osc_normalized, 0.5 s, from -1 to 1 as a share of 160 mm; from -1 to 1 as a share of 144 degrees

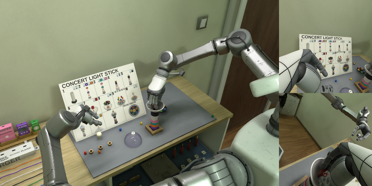R 606 -1 175, -3 7 -100, -35 93 7, 17, tips 16 33 134, 26 64 135, 7 68 135, -12 47 60. L 609 323 245, -11 -70 -71, -99 16 0, 13, tips 15 -30 134, 16 -71 135, 7 -47 80, -11 -43 71. Base. Camera -137 686 986, 64 -50 -59, -60 -80 3

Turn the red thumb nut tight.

[0.000, 0.000, 0.004, -0.002, -0.002, 0.008, 0.63, 0.006, -0.121, 0.038, 0.007, 0.052, 0.018, 0.005, 0.074, 0.027, 0.000, 0.000, 0.000, 0.000, 0.000, 0.000, 0.000, 0.000, 0.000, 0.76, 0.000, 0.000, 0.000, 0.000, 0.000, 0.000, 0.000, 0.000, 0.000, 0.000, 0.000, 0.000, 0.000, 0.000, 0.000]
